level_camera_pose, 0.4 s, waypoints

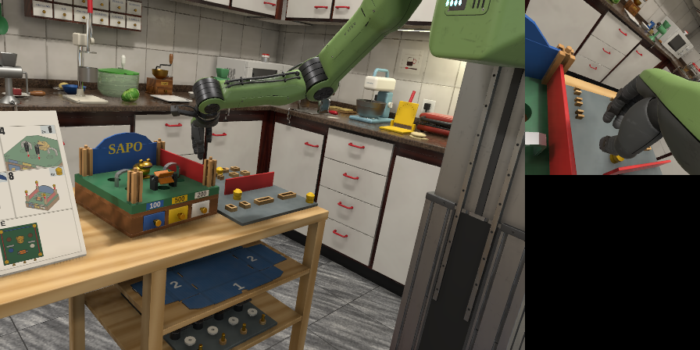R -146 284 1137, 6 98 20, -25 -18 95, 19, tips 14 30 125, 23 63 126, 6 64 125, -10 40 66. Base. Camera 1225, 3 28 96, 99 -12 0
R463571534506598520475482595019t500500500i500500500m500500500r500500500 B500500500

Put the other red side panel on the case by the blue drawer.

R472577534514595529433488574019m500501500
